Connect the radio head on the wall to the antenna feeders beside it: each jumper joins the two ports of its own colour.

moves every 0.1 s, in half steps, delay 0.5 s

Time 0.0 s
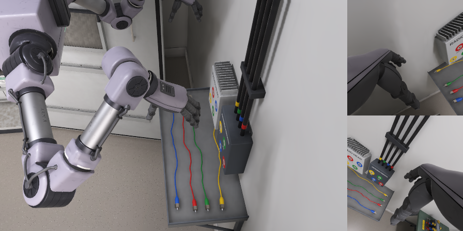C551 R498674387500600500600500509096t515488623i526605624m505606625r484606622l460602603e430672336 L510708538500600500400500491096t515512623i526395624m505394625r484394622l460398603e440721561

hold
Lm500502500
Lm500519499r501511501l500502501
Lm500544485r504542494l505524507
Lm500555462r505563467l511553495
Li500501500m500541456r503551447l512560467
Lm500518469r501523457l507539453
Lr500504479l502511466
Li500499500m500501494r500501493l499499485
Lm500500495r500500495l500499494
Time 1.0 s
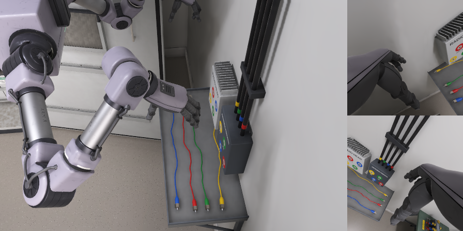C551 R498674388500600500600500509096t515488623i526605624m505606625r484606622l460602603e430672336 L510708538500600500400500491086t515512623i526395624m505427618r486423620l463413609e440721561

Rm500498500 Lr500499496
Rm500481499r501490501l500498501
Rm500456485r504458494l505476507
Rm500445462r505437467l511447495
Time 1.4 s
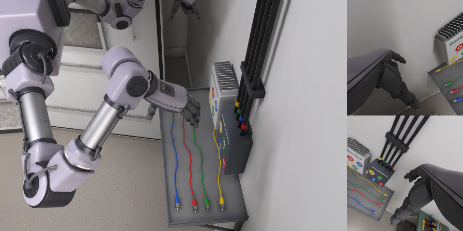C551 R498674388500600500600500509096t515488623i526605624m505606625r484606622l460602603e430672336 L510708538500600500400500491071t515512623i526396625m505456579r489461571l473463564e440721561

Ri500499500m500459456r504449447l512440467
Rm500482469r501477457l507461453
Rr500496479l502489466
Ri500501500m500499493r500499493l499501485
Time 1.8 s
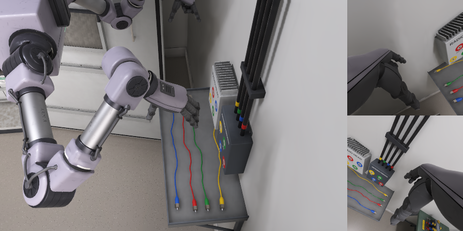C551 R498674388500600500600500509096t515488623i526605624m505594625r485600623l461600604e430672336 L510708538500600500400500491072t515512623i526395625m505456574r489460566l473463560e440721561

Ri500499501r500500495l500501494 Li500501500
R507508498509504505500t500503501i499492501r500501496 L501512486490498503500t500497501i500504501
R518522494524512511500t500507501i499488501 L503532461475498509500t500493501i499507501
R531540486541524519500t500510501i499488500 L501554434458494515500t500490501i499509501
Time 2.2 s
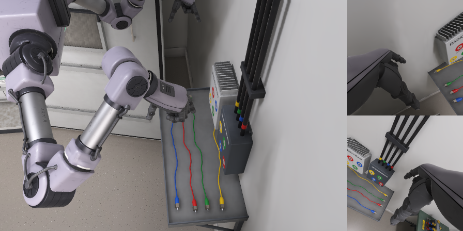C551 R498674387500600500600500509071t515488623i526604625m505544580r489540572l473536570e430672336 L510708538500600500400500491072t515512623i526395625m505456574r489460566l473463560e440721561

R542554482555536523500t500511501i499490500 L497566411443492521500t500489500i499510500
R548564482564544525500t500510500i499490500 L492568397432488528500t500490500i499510500
R549568480566550526500t500511500i499489500 L487562390426484533500t500489500i499510500
R549572480564556525500t500511500i499489500 L483550390423480536500t500489500i499510500
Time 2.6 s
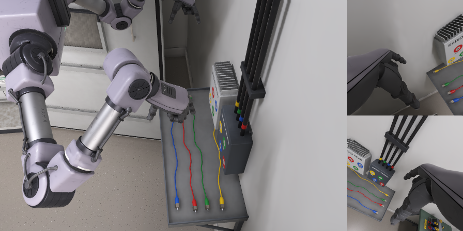C551 R499675388498600505600502507067t515489623i525599626m505543575r489540566l473537560e430673336 L510709536498600495400498490069t515511623i526398625m505456574r489460566l473463560e440721561

R545576482564558525500t500511500i499489500 L479536394421478539500t500489500i499511500
R540576485560558524500t500510500i499489500 L481522408424476542500t500489500i499511500
R536582490561560525500t500509500 L483512418423474546500t500490500i499511500
R528580494561560525500t500508500i500495500 L485498432426476546500t500492500i499511500
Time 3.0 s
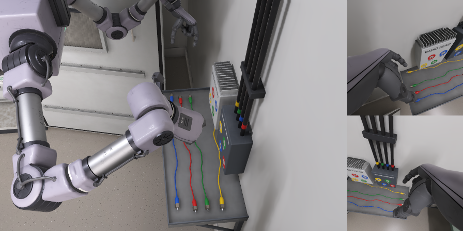C551 R507687386487588546596522485046t515503625i524585626m505543575r489540566l473537560e425673334 L509722515484587454403476489049t515497624i524411626m505456574r489460566l473463560e436728553

R521578496560558524500t500509500i500496500 L489490446429476546500t500492500i500506500
R516576502561558525500t500504499i499493498m500500499l500500499 L494482459429476548500t500502500
R511572506563556524500t502522494i498475491m500500497r500500498l500500498 L498478473428476550500t501486497i499517495m500500498r500500499l500500498
R507564508563554524500t500501500i500501500m500500499r500499500l500501500 L503474490429476548500t500499500i500502500m500501500r500500501l500500499
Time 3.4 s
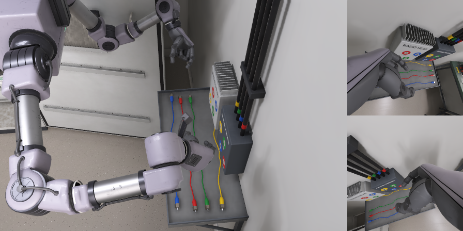C551 R517702384501556583578552464026t515516625i523571626m505543575r489540566l473537560e420678334 L505727492476542412417444496029t515484624i523424626m505456574r489460566l473463560e427735542

R504560508565556524500t500504500i500500501r500499500 L508472503428476550500t500497500m500500501r500500501
R503550510567554522500t499493502i501514504m500500502r500500501l500500501 L511472521429478548500t500490498i499507498m500500499r500500499
R504542508565552521500m500500501 L516474535427478547500t499500500i500497500m500499500r500500499l500500501
R505534507569550519500 L517476549426478546500
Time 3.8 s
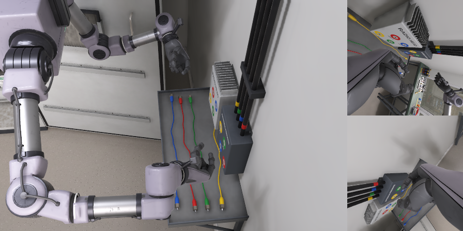C551 R522716384533517593550581468014t515524624i522563625m505543574r489540566l473537559e415688337 L503722481488484402439423520019t515478624i522432626m505456574r489460566l473463560e418739534

R505528504570550517500 L519478563424480545500t500506502m500500501r500500501
R506524499572550516500 L518482580423480543500
R508520496571550513500 L517484592421480539500
R510516490571548510500 L512490601420480537500
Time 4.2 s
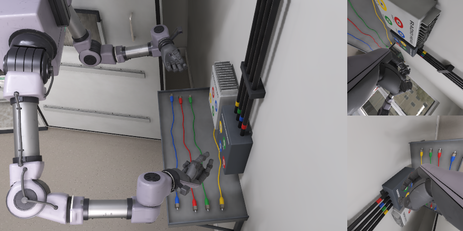C551 R525727385567484573526596496009t515529624i522563625m505543574r489540566l473538560e407702342 L506715484518438424462424553004t515468623i521442624m505456573r489460566l473463559e409742527

R513514487571548510500 L509494609420482534500
R515516484572546509500 L505500613418482530500
R516518482573546507500 L502504616417484528500
R516522480575548505500 L498508618415486527500
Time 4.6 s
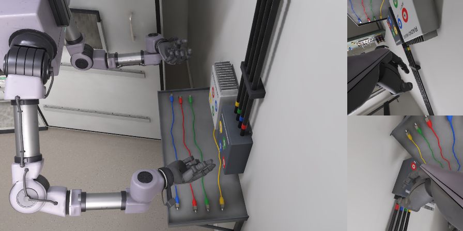C551 R527732383590467530520590538012t515527624i522566625m505543574r489540566l473538560e400715352 L512710500551419471472453584013t515473625i522434625m505456574r489460566l473463560e401743522

R517524478575548505500 L497510617412488525500
R519530479573548504500 L498514600413494523500
R520534480573548504500 L500516581413500523500
R521540486573550504500 L505516552416508523500
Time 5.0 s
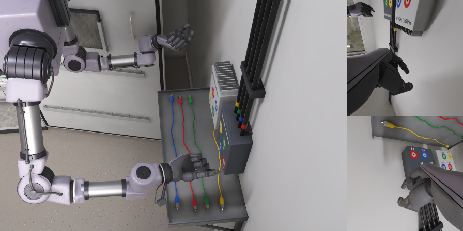C551 R530735379594470486532567567012t515527624i522566625m505543574r489540566l473538560e398726364 L514709522569430518468494595013t515473625i522434625m505456574r489460566l473463560e394743519

R524544489572550503500 L511514519420518524500
R521540493559540503500 L512508497435522520500
R513526500539526503500 L510500485459518513500
R506520502526518503500 L506500477474516510500
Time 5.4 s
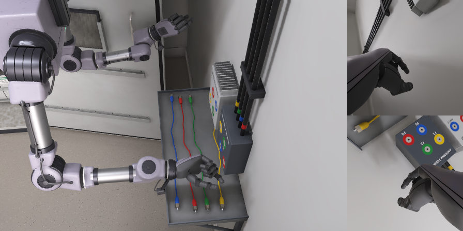C551 R533742372580499440559522578012t515527624i522566625m505543574r489540566l473538560e401735379 L514715550578476558458549576013t515473625i522434625m505456574r489460566l473463560e389743519

R507518501522516502500 L505500474478516508500
R509518502520516503500 L507500475478516508500
R509516502520516503500 L506500477479516507500
R508518503523516503500 L505500474479518507500
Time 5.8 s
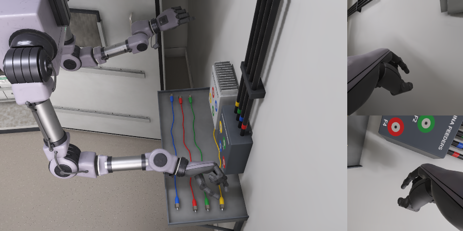C551 R537752369557533425581491558012t515527624i522566625m505543574r489540566l473537560e410740392 L516719554585518549456576548013t515473625i522434625m505456574r489460566l473463560e388744521

R508520506523518503500 L503498464481522508500
R511522509525520504500 L502498456480526510500
R510524510526520505500 L502498453480526510500
R508524509526520505500 L501498450481526511500
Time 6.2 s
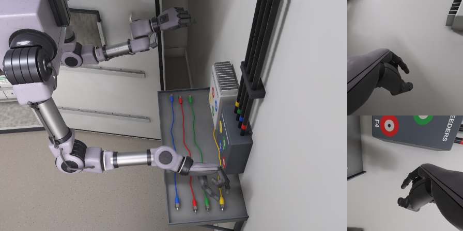C551 R538757370547547425588484546012t515527624i522566625m505543574r489540566l473538560e414741396 L518720548588531536455580541013t515473625i522434625m505456574r489460566l473463560e389744526

R510524510528522504500 L498498445481530511500
R514536521539534508500 L491494421478542515500
R518546529550544514500 L483490392472554519500
R517542534546542516500 L473490382475560521500
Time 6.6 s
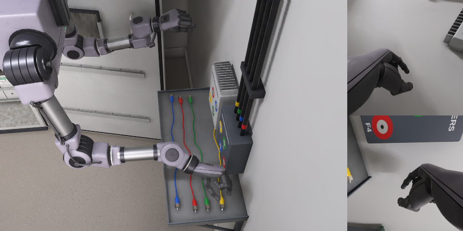C551 R540762371536561429593479530012t515527624i522566625m505543574r489540566l473537560e419741401 L518720539590540518456582536013t515473625i522434625m505456574r489460566l473463560e389743539

R511532531536536516500 L463490382478562518500
R502518520520520510500 L461492403483554515500
L467494428489542511500
L480496461495524506500
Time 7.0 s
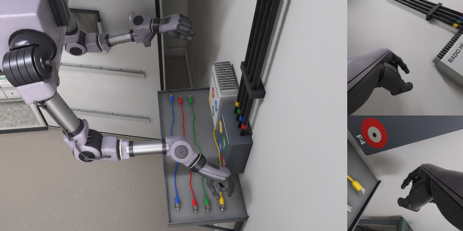C551 R541770375518579442598480504012t515527624i522566625m505543574r489540566l473537560e427740406 L517720524586550489457583535013t515473625i522434625m505456574r489460566l473463560e391742544

R500500500500500500500 L491498485
hold
hold
L500498500
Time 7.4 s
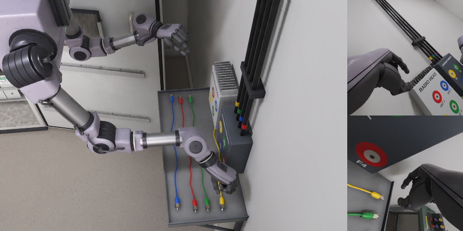C551 R542776381500591458598491480012t515527624i522566625m505543574r489540566l473537560e438736412 L510719500568555451460583539013t515473625i522434625m505456574r489460566l473463560e396743536

L500496500498500499500
L499492507495496493500
L500486516490492490500
L499480527488486486500
L499476540485478483500
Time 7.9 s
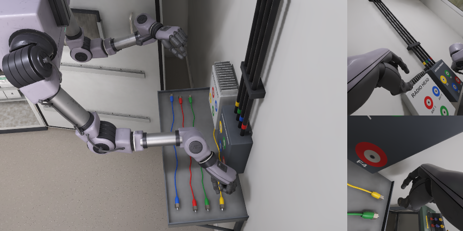C551 R542776381500591458598491480012t515527624i522566625m505543574r489540566l473538560e438736412 L508719497563556446462583541013t515473625i522434625m505456574r489460566l473463560e398743534

L498478557482468484500
R500500500 L499486573480460487500
L497500592479452491500
L491524605480448500500
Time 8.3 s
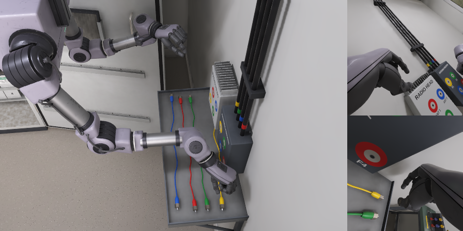C551 R542776381500591458598491480012t515527624i522566625m505543574r489540566l473537560e438736412 L508716499568550446465587536013t515473625i522434625m505456574r489460566l473463560e397744534

L485554616483444512500
L475584615485442526500
L462614610486446540500
L446640588488454551500
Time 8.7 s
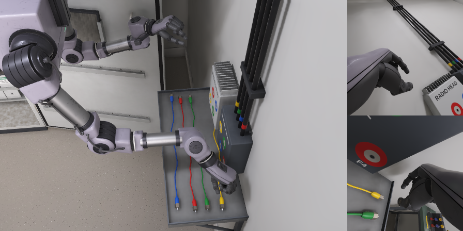C551 R542776381500591458598491480012t515527624i522566625m505543574r489540566l473538560e438736412 L508712513584535459468594515013t515473625i522434625m505456574r489460566l473463560e389744532

L431656565490464561500e438482469
L413668539491476567500
L403660507491490567500
L398646484489500565500
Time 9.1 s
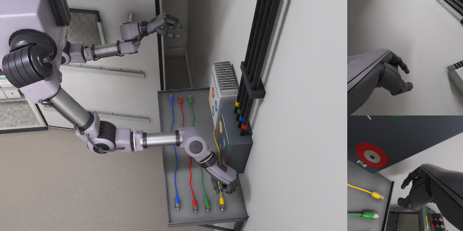C551 R542776381500591458598491480012t515527624i522566625m505543574r489540566l473537560e438736412 L504725538590543489456589489013t515473625i522434625m505456574r489460566l473463560e376742529

L396626464489510560500
L402600456488516551500
L413578455488518541500
L431554458488516531500
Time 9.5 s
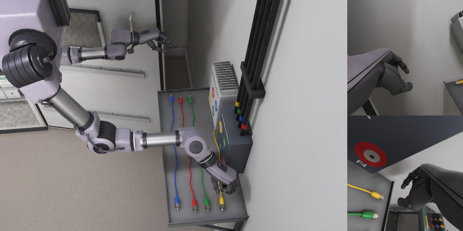C551 R542776381500591458598491480012t515527624i522566625m505543574r489540566l473537560e438736412 L488759550565576501427562471013t515473625i522434625m505456574r489460566l473463560e362739525

L448536466490514523500
L469520481494510513500
L488508493
hold
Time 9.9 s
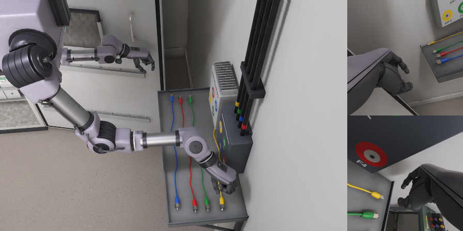C551 R542776381500591458598491480012t515527624i522566625m505543574r489540566l473537560e438736412 L465785542529595490407526474013t515473625i522434625m505456574r489460566l473463560e352734520

hold
hold
hold
L515480494498504493500
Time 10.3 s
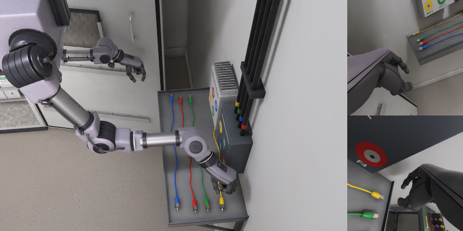C551 R542776381500591458598491480012t515527624i522566625m505543574r489540566l473537560e438736412 L455792536514597483402511481013t515473625i522434625m505456574r489460566l473463560e348731519

L532456485494510485500
L551430474493516477500
L563414465492520471500
L569402458492524465500
L570398453494526462500
R500500500 L571396449497528462500
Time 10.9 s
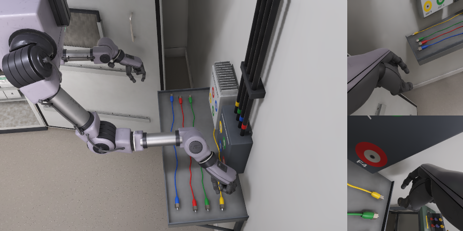C551 R542776381500591458598491480012t515527624i522566625m505543574r489540566l473537560e438736412 L456791535516597482402512482013t515473625i522434625m505456574r489460566l473463560e348732519

L570400446500528462500
L572400444501530460500
L571402442501530460500
L573402440502532458500
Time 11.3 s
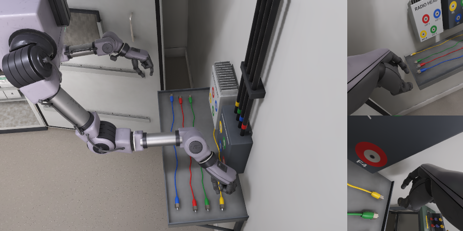C551 R542776381500591458598491480012t515527624i522566625m505543574r489540566l473537560e438736412 L469774528531591474405531494013t515473625i522434625m505456574r489460566l473463560e353734520

L573402440502532458500
L567408444503534461500
R500500500 L563410445504534462500
L551426458502530471500
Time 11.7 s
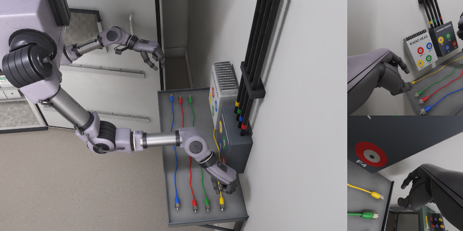C551 R542776381500591458598491480012t515527624i522566625m505543574r489540566l473537560e438736412 L485752517549580466418556513013t515473625i522434625m505456574r489460566l473463560e365739517

L534448470500522480500
L517472485500512490500
hold
hold
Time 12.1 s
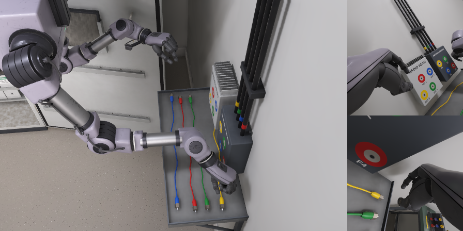C551 R542776381500591458598491480012t515527624i522566625m505543574r489540566l473537560e438736412 L500731504562565455443576531013t515473625i522434625m505456574r489460566l473463560e383743516

L500502500498500499500
hold
L500500500
L500500500
